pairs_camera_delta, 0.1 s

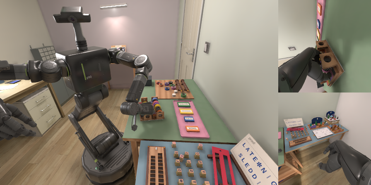R -342 114 398, 44 63 64, 57 35 -74, 21, tips 15 21 125, 15 71 125, 6 43 75, -10 40 66, -21 39 60. L 52 134 839, -1 23 97, -100 9 -3, 34, tips 15 -13 124, 15 -81 125, 6 -44 74, -10 -39 64, -22 -39 58. Base. Camera 547, -6 -88 -46

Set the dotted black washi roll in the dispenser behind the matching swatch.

R: position x=+0 y=+0 z=+0 grip=-1 thumb thumb_x=+0 thumb_y=+0 thumb_z=+0 index index_x=+0 index_y=+0 index_z=+0 middle middle_x=+0 middle_y=+0 middle_z=+0 ring ring_x=+0 ring_y=+0 ring_z=+0 little little_x=+0 little_y=+0 little_z=+0 | L: position x=+1 y=-24 z=-7 rotation rx=-0.7 ry=+0.1 rz=-0.1 grip=+1 thumb thumb_x=+0 thumb_y=+0 thumb_z=+0 index index_x=+0 index_y=+0 index_z=+0 ring ring_x=+0 ring_y=-1 ring_z=+2 little little_x=+0 little_y=+0 little_z=+0 | base forward=+0 left=+0 turn_left=+0.0
